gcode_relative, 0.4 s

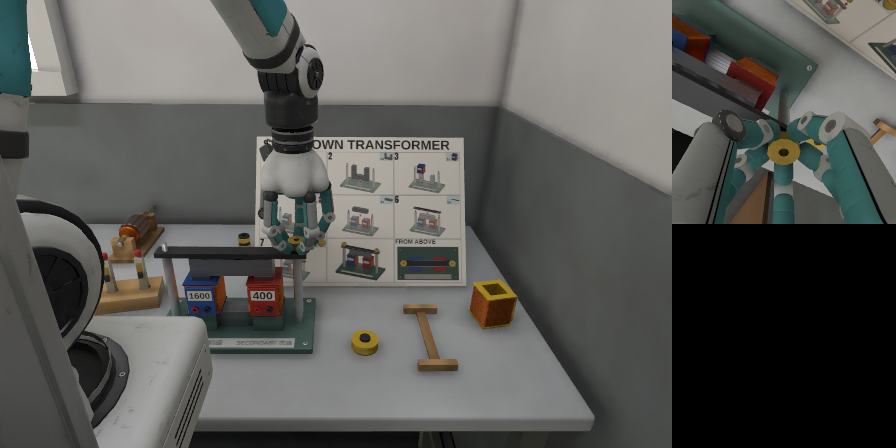R 423 -174 168, -1 0 -100, -39 -92 0, 22, tips 0 -19 146, 18 -7 146, 11 15 146, -11 15 146, -18 -7 146. Base. Camera -178 -231 486, 90 -1 -43, 0 -100 1

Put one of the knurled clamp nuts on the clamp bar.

G91 G1 X0.1 Y-0.1 Z-0.3 A0.1 B0.1 C-45.1 S7.7
